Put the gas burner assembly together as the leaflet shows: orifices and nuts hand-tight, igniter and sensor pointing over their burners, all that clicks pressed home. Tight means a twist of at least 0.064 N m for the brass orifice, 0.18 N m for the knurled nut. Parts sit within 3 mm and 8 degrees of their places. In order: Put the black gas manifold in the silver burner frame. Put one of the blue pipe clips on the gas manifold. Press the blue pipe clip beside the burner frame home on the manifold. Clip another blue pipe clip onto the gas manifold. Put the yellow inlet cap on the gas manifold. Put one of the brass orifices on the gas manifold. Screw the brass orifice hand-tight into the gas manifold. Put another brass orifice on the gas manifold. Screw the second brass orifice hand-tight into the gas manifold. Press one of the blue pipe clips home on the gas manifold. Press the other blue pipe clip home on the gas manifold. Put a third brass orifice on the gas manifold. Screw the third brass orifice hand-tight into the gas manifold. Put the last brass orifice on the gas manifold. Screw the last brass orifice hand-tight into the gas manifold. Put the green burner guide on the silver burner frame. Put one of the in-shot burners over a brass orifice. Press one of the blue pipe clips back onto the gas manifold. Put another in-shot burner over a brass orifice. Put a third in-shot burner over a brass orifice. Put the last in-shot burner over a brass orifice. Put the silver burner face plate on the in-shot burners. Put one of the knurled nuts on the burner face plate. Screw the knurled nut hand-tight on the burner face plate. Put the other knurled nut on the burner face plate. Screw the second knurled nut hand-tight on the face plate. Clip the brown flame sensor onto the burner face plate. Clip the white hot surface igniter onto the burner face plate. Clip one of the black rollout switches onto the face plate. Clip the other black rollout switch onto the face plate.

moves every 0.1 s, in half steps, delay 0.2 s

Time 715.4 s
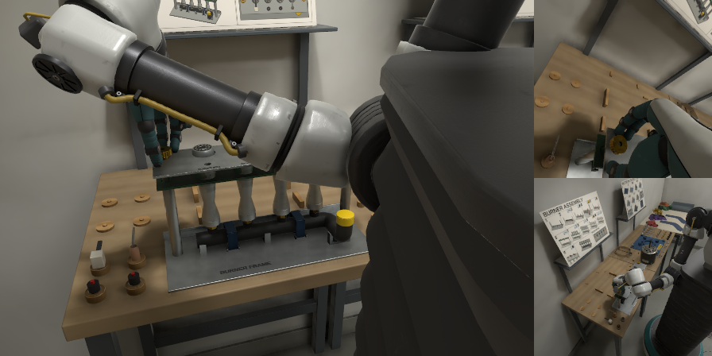C526 R462549375501600500502500600035t515522625i524572626m507572625r490541566l478539559e529532328

R500498497501434501500t503530489i498483495m499487495
R500498494500470503500t499492502i500499500m500501501r500500501l500500501
Rt498488503m501504502l500500502
Rt498497501i500497499m501500500
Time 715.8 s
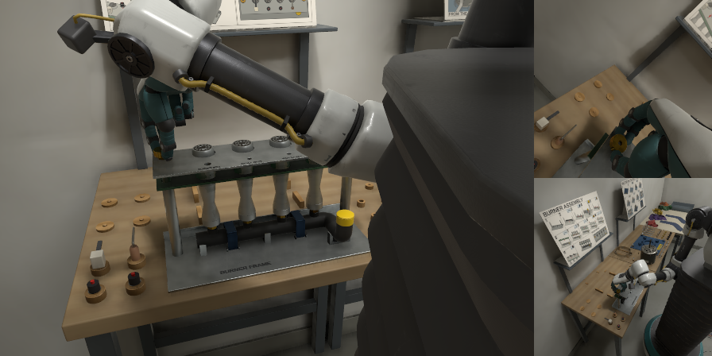C526 R462549376501600501451500587017t517535622i523569625m506565624r490540564l479539557e543535332

R497498494499500499500t502519494i499488497m500490497r500500498l500500499
Rt504536485i498481494m499482493r500500497l501500497
Rt504533483i498479493m499480491r500500497
Rt504532483i497479493m499480491r500500497l501501497
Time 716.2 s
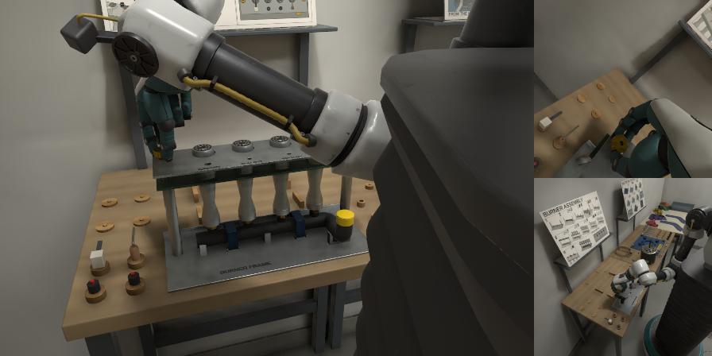C526 R462549375500600500449500586018t516535622i524569625m506567625r490541565l478539559e544535333

Rt504532484r500500497
Rt504531484r500500497l500500498
Rm501483492r500500497l500500498
hold
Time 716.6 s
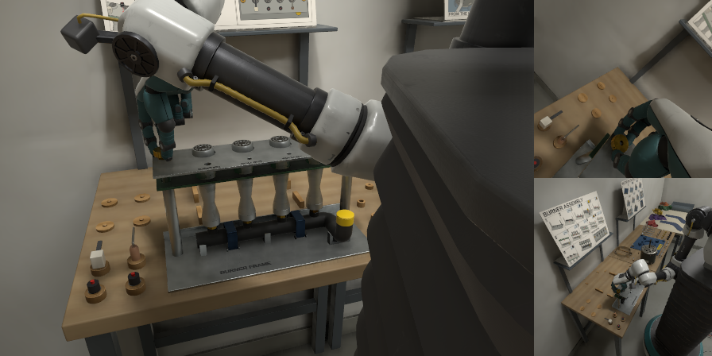C526 R462549375500600500449500586015t515536622i524568625m504565624r490540561l479540555e544535333

Rr500501497l500501498
R498498496500508500500
R498498496500522500500
R498498496500532500500i497478493r499501499l500501499
R500498497500536500500
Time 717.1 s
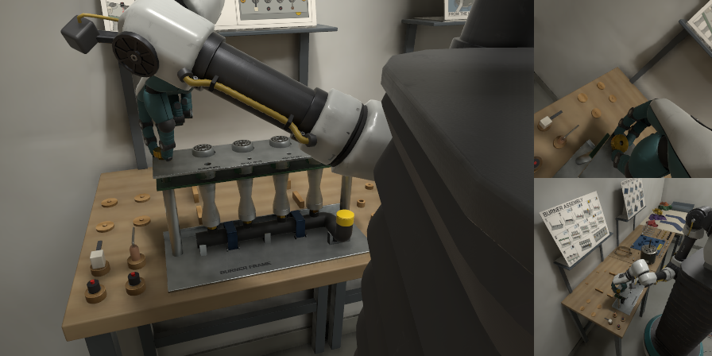C526 R462549375500600500450500587015t515536622i524568625m504564624r490541557l479541552e543535333

R500498497500538500500
R500498497500538500500
R503498497499538499500
R503498497499538499500t510531484m502482492r500501499
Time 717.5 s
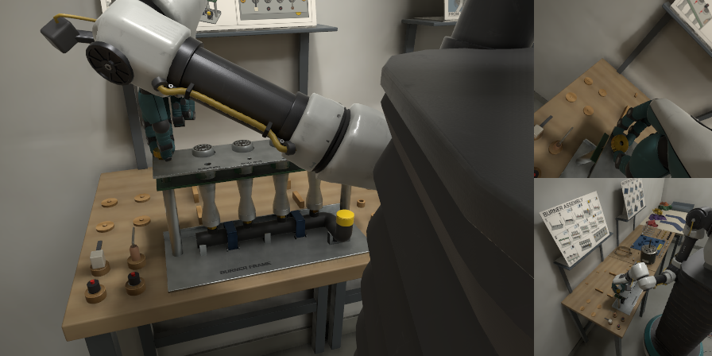C526 R462549375500600500470500595014t512537622i526567625m504565624r490542556l478542551e539534329

R503498497500530500500
hold
R501498496499506499500t512531483i495480492m499483492
R501498496499502499500
